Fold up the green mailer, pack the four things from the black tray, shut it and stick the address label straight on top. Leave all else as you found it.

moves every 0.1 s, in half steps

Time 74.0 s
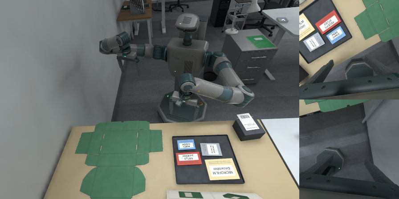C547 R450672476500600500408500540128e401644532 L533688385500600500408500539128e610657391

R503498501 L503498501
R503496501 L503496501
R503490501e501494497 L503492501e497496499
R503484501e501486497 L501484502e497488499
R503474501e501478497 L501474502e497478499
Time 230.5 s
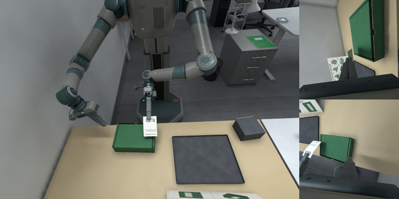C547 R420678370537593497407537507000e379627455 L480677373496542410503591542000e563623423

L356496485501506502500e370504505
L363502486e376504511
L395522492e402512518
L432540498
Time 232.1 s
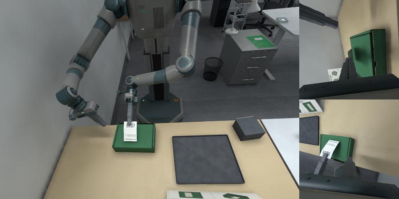C547 R420678370537593497407537507000e379627455 L454683370493542410503591542000e539627427

hold
hold
R524506490499500507522 L499520503492500502500
R551516477501500515500 L496542502485500501500
R579528462501500524500 L497552504480500501500
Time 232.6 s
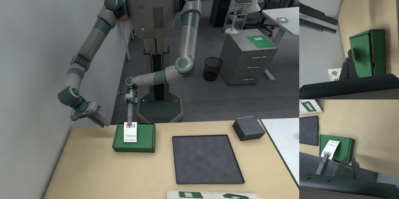C547 R422679368534594497406534507022e381627453 L454686370493539408503592539000e538630428

R599534452502500530500 L500546504480500501500
R607538446502500535500 L500538509481500503500
R612540446501500538500 L502532513483500502500
R605548451500500536500 L502530513483500502500
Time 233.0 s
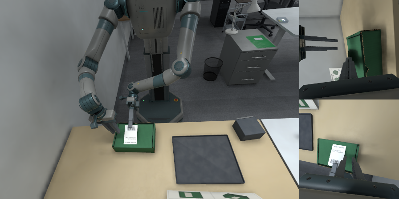C547 R438686360518598500402518507022e399625441 L454693371493529405502596529000e535636434

R596558460501500533500 L502528513485500501500e479524524
R572562475500500527500 L501518511
R547560487498500519500
R525552496
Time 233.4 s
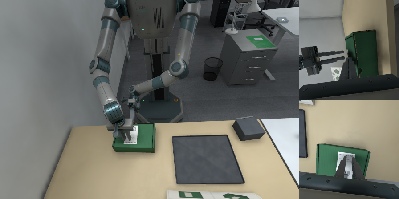C547 R451695354502600500400502507022e418623433 L454697372493523403502597523000e532639437

R512540501498500505500
R505526502
R502512504
hold
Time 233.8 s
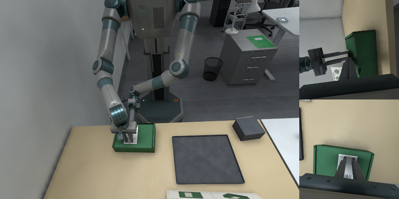C547 R452700354500600500400500507022e422624433 L454697372493523403502597523000e532639437

hold
L501498502500500500514
L502494508500500500508
L504492534502500499500
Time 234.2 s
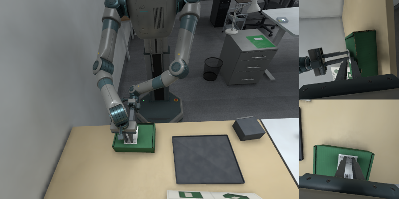C547 R452700354500600500400500507022e422625433 L454696372493523403502597523012e532639437

L507492563506500499500
L510500591515500499500e519510502
L511512602524500499500e521510503
L510534578530500498500
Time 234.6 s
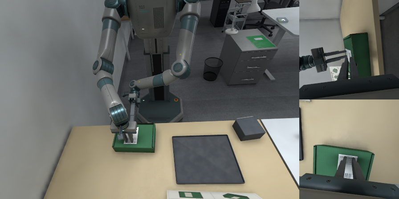C547 R452700354500600499400500507022e422625433 L455697385493530405502596530006e535641437

L508552543530500496500
L507548505521500498500
L504532487
hold
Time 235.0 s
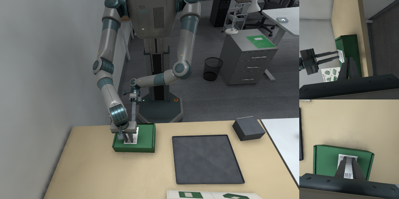C547 R452700354500600499400500507022e422625433 L455704389493542409503591542006e537642438

L502504490
hold
hold
hold
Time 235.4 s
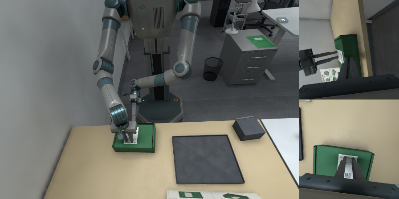C547 R452700354500600499400500507022e422625433 L456704388493543410503591542006e537642438

R503504510
R504504521
R504502538
R506502555
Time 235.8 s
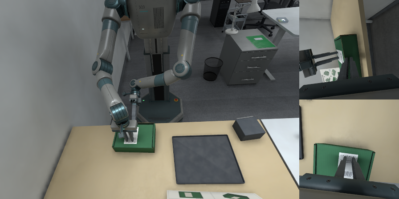C547 R453700357500600499400500507022e419626435 L456704387493543410503591542006e537642438

R504502565
R505502572
R506502573
R505502572
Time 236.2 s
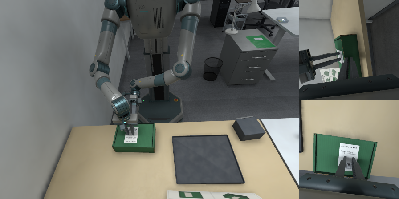C547 R454701367500600499400500507022e411633441 L455704387493542410503591542006e537642438

R506502564
R506500555
R504500543
hold
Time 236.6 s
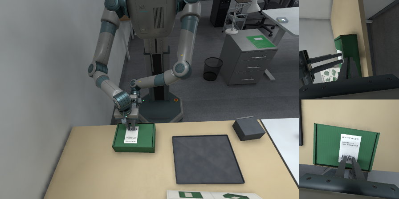C547 R454701375500600499400500507022e406637446 L455704387493543410503591542006e537642438

hold
hold
hold
hold
R502466504500500500538 L504474516500500500534
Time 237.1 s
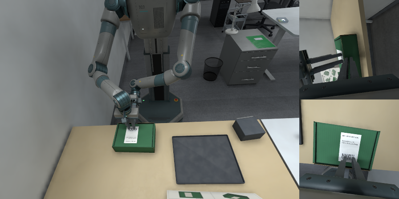C547 R454701376500600500400500507023e406638447 L456704387493543410503591542006e537642438

R495434503 L513450529
R466402499500500496500 L545426527504500500500e550468466
R431392501501500493500 L581418513511498499500e583454451
R396396499501500488500 L611416493515498499500e615442444
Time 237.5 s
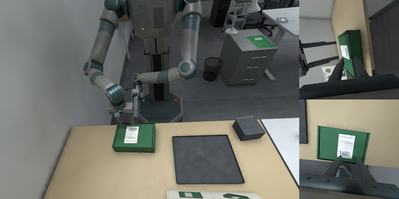C547 R447687376502600499400502507060e400634446 L463694391493546411503589546040e544638433

R375404496500500487500 L624418484517498498500e631438449
R364414497502500486500 L629420480517500498500e638434457
R364418497500500487500 L624424480517500498500e631432467
R386432500501500488500 L604436483513500500500e609440476
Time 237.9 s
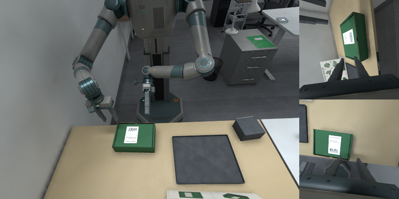C547 R426673375510599499401510507060e385626450 L482682387493554416504584554040e565628426

R414446499500500491500e443458515 L580452489511498499500
R449468501e465468506 L550470493
hold
hold
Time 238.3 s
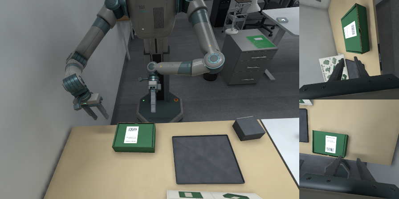C547 R417668375514599500401514507060e377621452 L490677386494557418504582557040e575622424

L505498502500500500500
hold
hold
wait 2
R505496502
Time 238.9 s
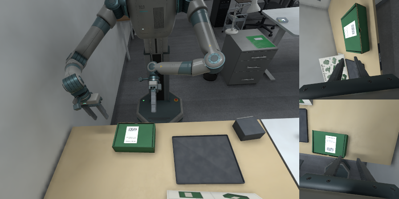C547 R417668375513599500401513507060e377621452 L490677386494558418504582557040e576622424

hold
hold
hold
hold
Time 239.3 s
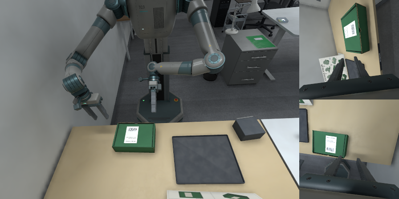C547 R417668375513599500401513507060e377621452 L490677386494558418504582557040e576622424

hold
R502498504
hold
hold
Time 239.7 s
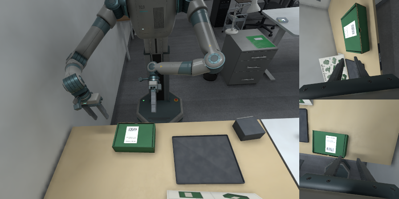C547 R417668375513599500401513507060e377621452 L490677386494558418504582557040e576622424

hold
hold
hold
hold
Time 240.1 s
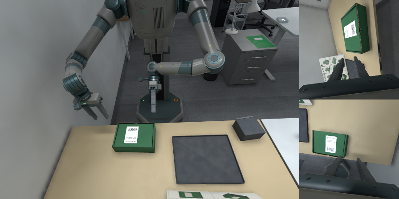C547 R417668375513599500401513507060e377621452 L490677386494558418504582557040e576622424

done
